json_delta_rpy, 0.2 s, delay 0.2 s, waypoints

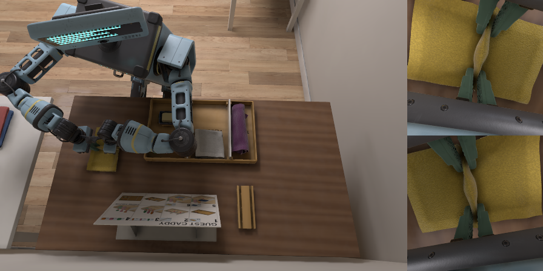R 454 -28 21, -7 21 -97, 94 33 0, 10. L 430 48 20, 7 -21 -98, -94 -33 0, 9. Base. Camera 682 579 1157, -37 -12 -92, -34 94 1

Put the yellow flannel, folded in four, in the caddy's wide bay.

{"right": {"position": {"x": -0.3, "y": -0.9, "z": 10.9}, "rotation": {"roll": -0.3, "pitch": 0.3, "yaw": -0.3}, "grip": 0.05}, "left": {"position": {"x": -0.5, "y": 1.3, "z": 9.7}, "rotation": {"roll": 0.2, "pitch": 0.1, "yaw": -0.3}, "grip": 0.05}, "base": {"forward": 0.1, "left": -0.4, "turn_left": 0.0}}
